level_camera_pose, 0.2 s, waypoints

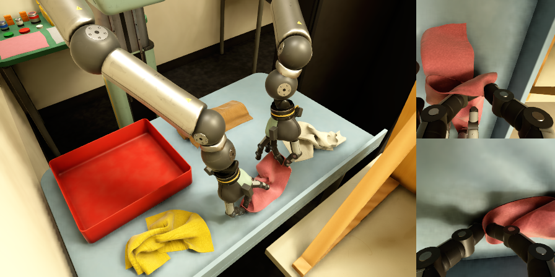R 86 695 427, 31 95 -1, 61 -19 77, 0, tips 0 -10 143, 23 86 141, 0 8 145, -23 86 141. L 209 622 533, 17 96 -22, 69 -27 -67, 0, tips 0 6 146, 23 -77 145, 0 -10 148, -23 -78 145. Base. Camera 714, -1 70 71, 100 2 0
R521674357531595499561481577000t500500500i500500500m500500500r500500500 L552655383517596478569473433000t500500500i500500500m500500500r500500500 B500500500

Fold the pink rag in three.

R521674357531595499561481577001t500501500i500500501m500497499 L552656383t500488494m500520491
